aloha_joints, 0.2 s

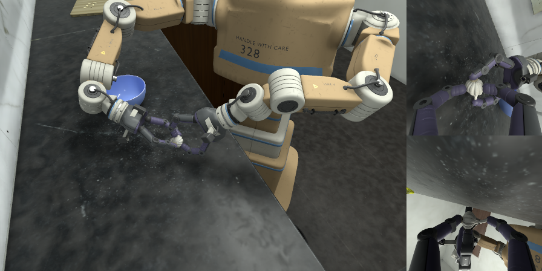R joints 106 36 -127 63 3 70 -31, 508 -160 894, -13 88 -45, -92 -28 -29, 45, tips 0 -31 146, 0 31 146. L joints 87 0 -71 69 -49 -9 -119, 516 -150 896, 29 -76 -58, -9 -62 78, 25, tips 0 21 130, 0 -21 130. Torso joints 347. Camera 900 97 1401, -63 -27 -73, -38 92 -2
[1.515, 0.005, -1.236, 1.213, -0.861, -0.154, -2.082, 0.20, 0.000, 0.021, 0.130, 0.000, -0.021, 0.130, 1.847, 0.620, -2.210, 1.107, 0.046, 1.217, -0.544, 0.36, 0.000, -0.031, 0.146, 0.000, 0.031, 0.146, 0.347]

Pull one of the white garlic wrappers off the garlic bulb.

[1.515, 0.009, -1.234, 1.219, -0.864, -0.155, -2.079, 0.08, 0.000, 0.020, 0.129, 0.000, -0.019, 0.130, 1.847, 0.620, -2.211, 1.107, 0.045, 1.216, -0.544, 0.24, 0.000, -0.022, 0.144, 0.000, 0.017, 0.143, 0.347]
